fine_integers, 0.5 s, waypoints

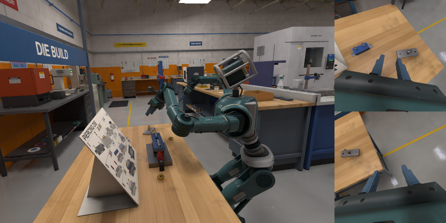R 441 -297 186, 63 11 -77, 18 -98 1, 62. L 542 157 179, 64 -19 -74, -30 -95 -1, 33. Base. Camera 130 1196 445, 27 -94 -23, -96 -27 -4
44119,-29653,18572,-28945,-2685,-10418,6195,54157,15706,17879,28108,-4381,10802,3283,0,0,0

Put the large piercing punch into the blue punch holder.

44152,-29608,18562,-28949,-2686,-10415,6195,66124,26194,8916,28793,-1356,11724,3283,4,6,0
